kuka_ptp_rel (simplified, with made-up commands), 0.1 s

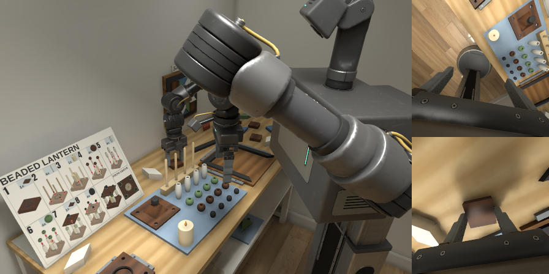R joints 81 66 -113 90 -60 -4 -7, 436 -531 27, 0 0 -100, -86 -51 0, 58. L joints 124 -3 -92 124 -67 26 -138, 316 -19 333, 0 0 -100, 0 -100 0, 110. Torso joints 786. Base. Camera 457 646 779, -12 -87 -47, -99 12 3

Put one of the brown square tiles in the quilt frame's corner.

R: PTP_REL {A1 1.18, A2 0.11, A3 -0.97, A4 0.49, A5 -0.17, A6 0.24, A7 -0.12}
R: GRIP(48.3)
L: PTP_REL {A1 -0.25, A2 -0.08, A3 -0.17, A4 0.17, A5 0.05, A6 -0.38, A7 0.13}
SET_torso({t1 2.4})
